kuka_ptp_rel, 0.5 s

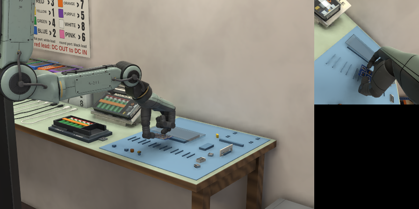R joints -49 -14 106 1 -53 -13, 332 316 31, 11 -5 -99, 50 86 1, 18, tips 23 30 129, 23 82 131, 8 53 79, -13 50 71. Torso joints 800. Camera 739 -1201 596, -25 93 -28, 96 26 0

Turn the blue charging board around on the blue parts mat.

PTP_REL {A1 -0.32, A2 -0.08, A3 -0.63, A4 -0.65, A5 0.75, A6 0.85}
GRIP(3.1)
